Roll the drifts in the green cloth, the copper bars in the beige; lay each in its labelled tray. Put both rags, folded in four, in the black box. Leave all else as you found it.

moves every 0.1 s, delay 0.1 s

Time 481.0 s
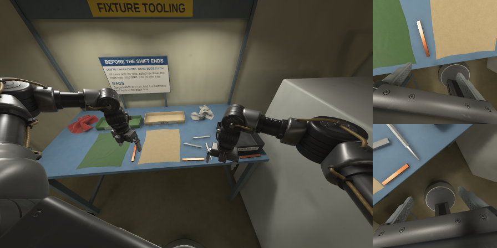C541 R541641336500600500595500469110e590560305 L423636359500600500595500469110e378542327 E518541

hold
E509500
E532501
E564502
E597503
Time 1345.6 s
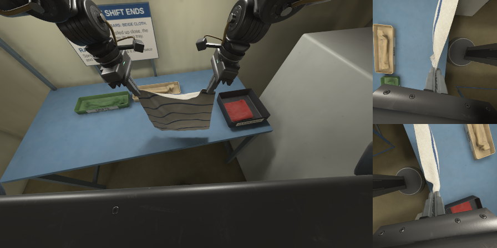C557 R521581340475597502494496600002e594495314 L455581336521598504506503400002e385510307 E497557

R500506476494496497500 L498505466494497500500e492497493
R500506476494496497500 L498505466493496500500e492501495
R500507476493496497500 L497507467492496500500
R500507478493495497500 L497507468492496500500
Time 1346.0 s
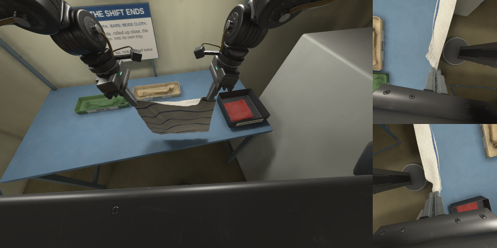C557 R521584330479597493489505599002e592495316 L454583323520598497512494401002e381510304 E497557

R500506478493495497500 L498506468493496500500
R500506477494496497500 L499506468493496500500
R500506477494496498500 L498506467493496500500
R500507478494496498500 L498507469493497500500
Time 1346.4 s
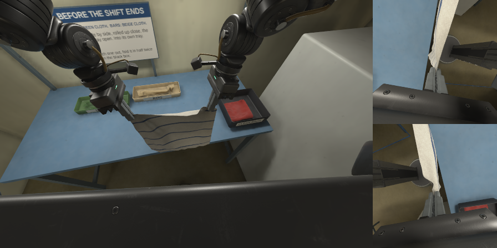C557 R521586320484597482483515597002e590496317 L453585309521597488518484403002e378512303 E497557

R500513486496497498500 L499513480
R500520496498499499500e494509508 L500520493498499500500
R500525500e495511509 L500524500
R500524501 L501524501
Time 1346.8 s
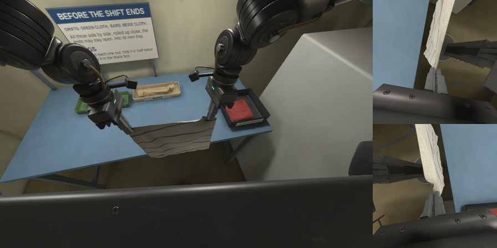C557 R521592316486596477480520596002e588500321 L453592302521596484520479404002e377517305 E497557

R500524500 L500524500e502513507
R500523499 L500523499
R500523499 L500523498
R500523501 L500523501
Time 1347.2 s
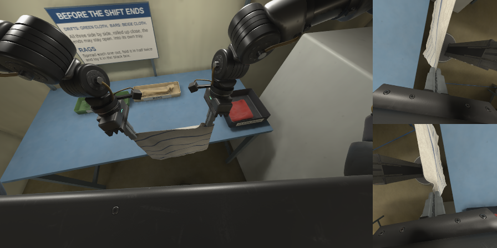C557 R520602316486596477480520596002e586506325 L453602302521596483520479404002e378523308 E497557

R499518509501501500500 L498518510501501500500
R497512516502501501500 L496512519502502500500
R497509519502502501500 L496509523
R497508519502502500500 L496509524502501501500
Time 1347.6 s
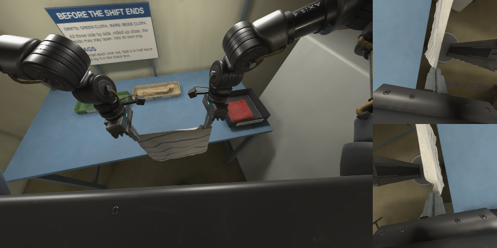C557 R520609320485597479481518596002e584511327 L452608307521597484518481404002e378528309 E497557

R497508520503502500500 L496509524503502501500
R497509520 L496509524
R497509519502502500500e494503503 L496509523502501500500
R497508518502502500500 L496508522502502500500
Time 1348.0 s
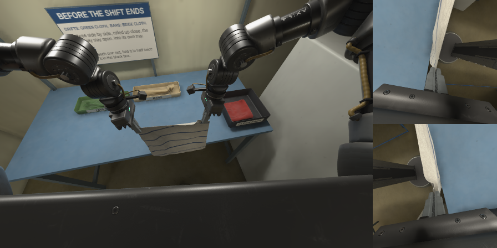C557 R518613328485597482484516597002e582514329 L450612317520597487516483403002e379531311 E497557

R498505512 L497505514502501500500
R499502504
hold
hold
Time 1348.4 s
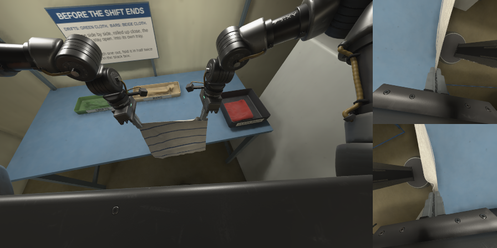C557 R518615332485597484485514598002e581515329 L449614322520597488515485402002e379532311 E497557

hold
hold
hold
R500502501 L500502502
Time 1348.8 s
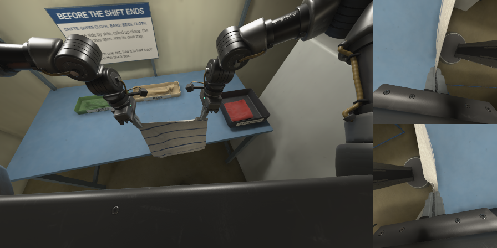C557 R518614332484597484485514598002e581515329 L449614322520597489515485402002e379532311 E497557

R500508507501501501500 L500508510501501501500e505500504
R500514515503502501500 L500514519502502501500
R501517519503502500500 L500517524503502500500
R501518520503502500500 L500518526503502500500
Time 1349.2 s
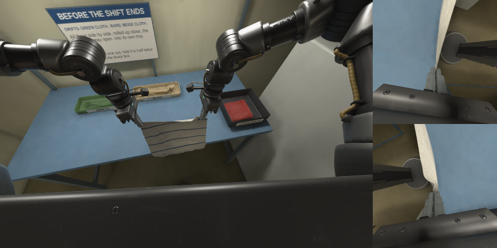C557 R517618337483598486487512598002e580518331 L449618327519598490513487402002e382534314 E497557

R500518519502503500500 L499518525503502500500
R499518519503503500500 L499518524503503500500
R500518518503502500500 L500518523503503500500
R500517519503502501500 L500517524503502501500
